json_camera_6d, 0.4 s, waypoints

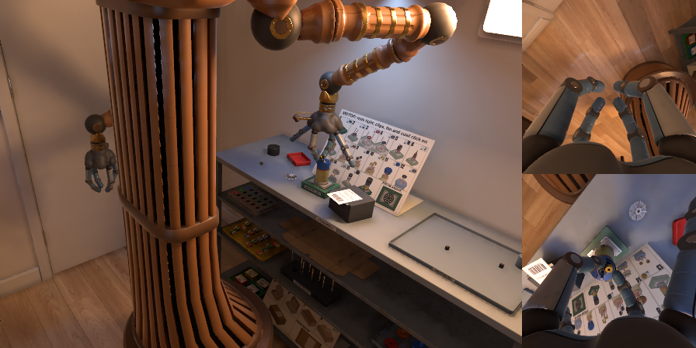R 230 -73 1585, -6 89 46, 71 -28 64, 24, tips 0 -22 179, 146 0 158, 0 22 179, -145 0 158. L -675 53 1766, -6 89 45, 63 -32 71, 30, tips 0 25 179, 24 0 179, 0 -25 179, -25 0 179. Base. Camera 1589, 5 -89 -45
{"right": {"position": [0.230, -0.073, 1.585], "rotation": [-0.698, -0.365, 0.616, 0.713, -0.281, 0.642], "gripper": 0.024, "thumb": [0.000, -0.022, 0.179], "index": [0.146, 0.000, 0.158], "middle": [0.000, 0.022, 0.179], "ring": [-0.145, 0.000, 0.158]}, "left": {"position": [-0.675, 0.053, 1.766], "rotation": [-0.774, -0.326, 0.543, 0.631, -0.321, 0.706], "gripper": 0.030, "thumb": [0.000, 0.025, 0.179], "index": [0.024, 0.000, 0.179], "middle": [0.000, -0.025, 0.179], "ring": [-0.025, 0.000, 0.179]}, "base": [0.000, 0.000, 0.000]}

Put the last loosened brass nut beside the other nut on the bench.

{"right": {"position": [0.230, -0.073, 1.585], "rotation": [-0.709, -0.360, 0.606, 0.703, -0.287, 0.651], "gripper": 0.011, "thumb": [0.000, -0.015, 0.179], "index": [0.146, 0.000, 0.158], "middle": [0.000, 0.015, 0.179], "ring": [-0.145, 0.000, 0.158]}, "left": {"position": [-0.675, 0.053, 1.766], "rotation": [-0.774, -0.326, 0.543, 0.631, -0.321, 0.706], "gripper": 0.029, "thumb": [0.000, 0.025, 0.180], "index": [0.025, 0.000, 0.179], "middle": [0.000, -0.024, 0.179], "ring": [-0.024, 0.000, 0.179]}, "base": [0.000, 0.000, 0.000]}
